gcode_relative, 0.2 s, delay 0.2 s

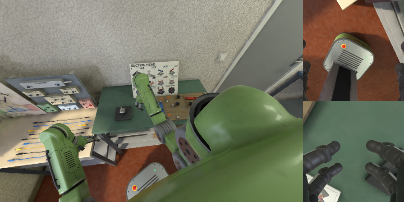R 499 -250 97, 0 1 -100, -22 98 1, 35, tips 18 -25 146, 18 25 146, -18 25 146, -18 -25 147. L 435 190 70, 0 0 -100, 48 -88 0, 126, tips 18 74 147, 18 -74 147, -18 -74 147, -18 74 147. Base. Head -35 52. Camera 95 -43 730, 51 -36 -79, -57 -82 0

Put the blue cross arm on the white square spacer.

T1 G91 G1 X-22.3 Y-36.7 Z-3.6 A0.2 B0.4 C-11.9 S35.2
